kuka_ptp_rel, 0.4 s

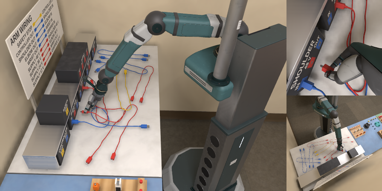R joints -61 76 70 12 113, 364 610 847, -24 72 -65, 62 -41 -68, 3, tips 19 33 124, 16 57 125, 7 45 63. Torso joints 798. Base. Camera -613 862 1814, 64 -39 -66, -51 -86 1

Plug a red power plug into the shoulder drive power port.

PTP_REL {A1 0.24, A2 1.80, A3 -1.26, A4 -3.60, A5 -4.65}
GRIP(0.0)
SET_thumb({thumb_x -1.6, thumb_y -11.5, thumb_z 6.5})
SET_index({index_x -2.0, index_y 10.1, index_z 6.5})
SET_middle({middle_x 0.0, middle_y 0.9, middle_z -1.0})
